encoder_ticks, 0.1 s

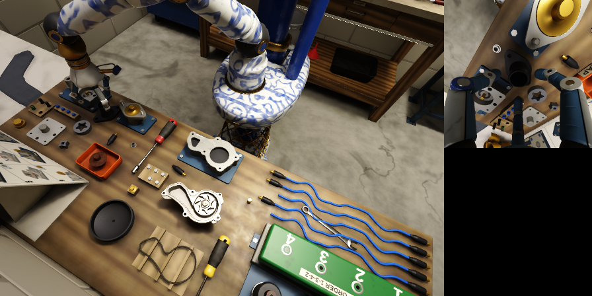R joints 21 43 -37 85 28 61 -75, 432 -374 71, 0 0 -100, 98 19 0, 66, tips 0 -41 147, 35 20 147, -35 21 147. Torso joints 517. Base. Camera 753 231 671, -50 -22 -84, -47 88 5
2289,2542,1629,3017,2367,2740,1194,66,0,-41,147,35,20,147,-35,21,147,517,0,0,2048

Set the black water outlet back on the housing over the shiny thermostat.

2290,2547,1632,3022,2370,2729,1194,59,0,-35,147,31,18,147,-31,18,147,517,0,0,2048
